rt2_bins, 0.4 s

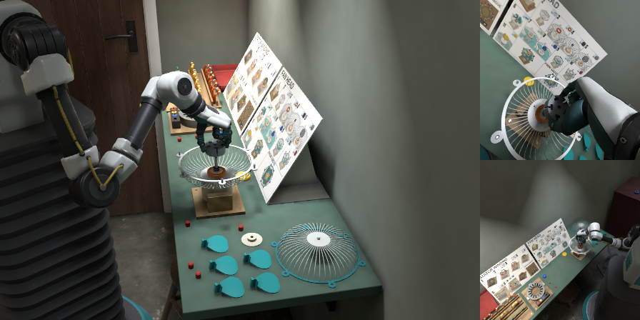R 394 -319 190, 0 3 -100, 95 -32 -1, 33, tips 15 14 124, 15 79 125, 7 45 63, -10 42 56, -22 42 51. Base. Camera -338 -1302 848, 55 67 -50, 77 -64 -1

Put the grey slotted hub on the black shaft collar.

0 128 128 121 129 128 128 207 128 128 128 128 128 128 128 128 128 128 128 128 128 128 128 128 128 128
